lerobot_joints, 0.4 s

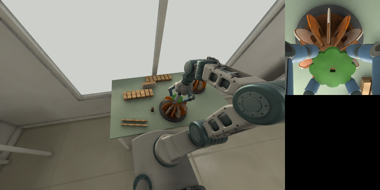R joints 82 -80 -9 127 -2 62 -44, 348 -166 175, 0 1 -100, 72 70 1, 70, tips 0 -44 157, 44 0 157, 0 46 157, -45 0 157. Torso joints 581. Base. Camera 13 149 725, 59 -11 -80, -18 -98 0
{"j1.pos": 81.7, "j2.pos": -80.0, "j3.pos": -9.2, "j4.pos": 126.8, "j5.pos": -1.8, "j6.pos": 62.4, "j7.pos": -44.2, "grip.pos": 44, "thumb_x.pos": 0.0, "thumb_y.pos": -43.5, "thumb_z.pos": 156.9, "index_x.pos": 44.3, "index_y.pos": 0.0, "index_z.pos": 157.1, "middle_x.pos": 0.0, "middle_y.pos": 45.5, "middle_z.pos": 157.4, "ring_x.pos": -45.2, "ring_y.pos": 0.0, "ring_z.pos": 157.5, "t1.pos": 580.7, "forward.pos": 0.0, "left.pos": 0.0, "turn_left.pos": 0.0}

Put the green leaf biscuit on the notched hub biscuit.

{"j1.pos": 81.6, "j2.pos": -79.4, "j3.pos": -8.9, "j4.pos": 126.0, "j5.pos": -0.6, "j6.pos": 62.8, "j7.pos": -45.9, "grip.pos": 34, "thumb_x.pos": 0.0, "thumb_y.pos": -33.3, "thumb_z.pos": 154.1, "index_x.pos": 29.4, "index_y.pos": 0.0, "index_z.pos": 152.9, "middle_x.pos": 0.0, "middle_y.pos": 28.8, "middle_z.pos": 152.9, "ring_x.pos": -28.6, "ring_y.pos": 0.0, "ring_z.pos": 153.0, "t1.pos": 580.8, "forward.pos": 0.0, "left.pos": 0.0, "turn_left.pos": 0.0}
